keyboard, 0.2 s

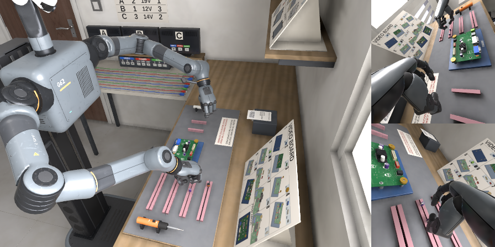R -34 794 657, 0 100 1, 92 -1 38, 8, tips 17 29 108, 25 63 109, 6 44 75, -13 40 66. L 50 740 1024, 0 100 0, -32 0 95, 16, tips 17 -23 108, 26 -69 109, 6 -44 75, -13 -40 66. Base. Camera 1653, -4 61 79, 100 6 0

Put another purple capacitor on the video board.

R> d1 f14 s12 x1 L> x1
